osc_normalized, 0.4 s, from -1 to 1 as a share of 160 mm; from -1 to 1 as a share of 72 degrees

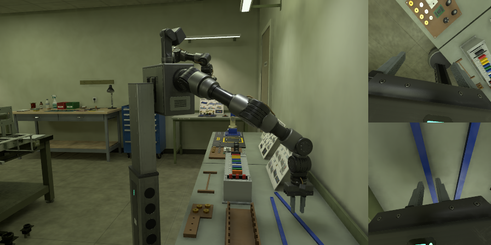R 360 -684 38, 0 0 -100, -91 42 0, 29. L 521 361 477, 0 0 -100, 0 -100 0, 110. Base. Camera -575 -1522 605, 43 89 -15, 90 -43 -2

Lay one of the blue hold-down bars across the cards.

[0.004, 0.006, -0.147, 0.000, 0.000, 0.000, 0.48, 0.000, 0.000, 0.000, 0.000, 0.000, 0.000, -1.00, 0.000, 0.000, 0.000]
